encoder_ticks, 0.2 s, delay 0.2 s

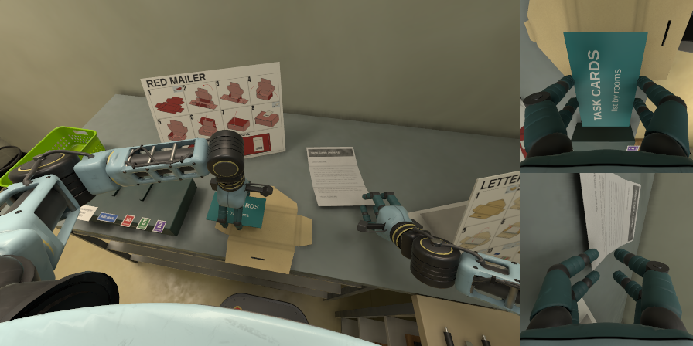R joints 76 80 -122 134 -16 -46 99, 445 -249 869, 80 15 -58, 57 10 82, 20, tips 18 -18 131, 19 18 131, -19 18 131, -19 -18 131. L joints 57 44 -74 125 67 -97 77, 356 119 886, -1 1 -100, -100 -1 1, 81, tips 19 48 131, 19 -50 131, -19 -49 132, -19 48 131. Torso joints 705. Base. Head 10 54. Camera 124 12 1395, 57 10 -81, 18 -98 0
2909,2960,661,3569,1870,1529,3172,20,18,-18,131,19,18,131,-19,18,131,-19,-18,131,2697,2545,1210,3465,2807,941,2920,81,19,48,131,19,-50,131,-19,-49,132,-19,48,131,705,0,0,2048,2166,2667

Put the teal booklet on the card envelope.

2909,2961,661,3570,1870,1529,3172,20,18,-18,131,19,18,131,-19,19,131,-19,-18,131,2701,2364,1157,3358,2755,937,2992,66,19,38,132,19,-35,131,-19,-35,132,-19,36,132,704,0,0,2048,2166,2667
